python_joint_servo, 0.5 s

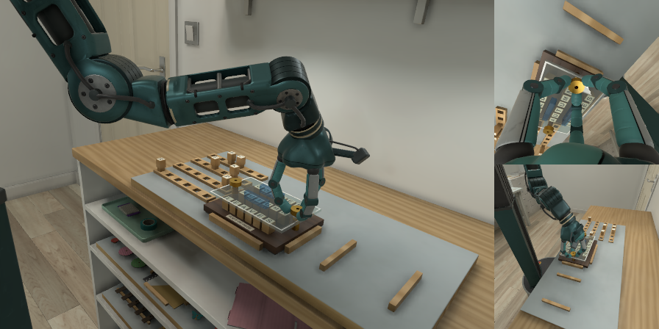R joints 82 23 80 27 -73 137, 195 -467 86, 0 1 -100, -77 64 0, 21, tips 0 -19 152, 16 9 153, -17 10 152. Torso joints 813. Base. Camera -396 -437 402, 92 11 -37, 14 -99 6
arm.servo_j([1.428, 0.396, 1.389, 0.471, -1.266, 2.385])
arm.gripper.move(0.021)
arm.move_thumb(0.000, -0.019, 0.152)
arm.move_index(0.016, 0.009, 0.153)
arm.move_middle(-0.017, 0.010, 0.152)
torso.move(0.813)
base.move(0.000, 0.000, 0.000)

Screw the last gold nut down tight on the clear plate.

arm.servo_j([1.440, 0.419, 1.351, 0.539, -1.327, 2.236])
arm.gripper.move(0.028)
arm.move_thumb(0.000, -0.023, 0.152)
arm.move_index(0.018, 0.010, 0.153)
arm.move_middle(-0.019, 0.011, 0.153)
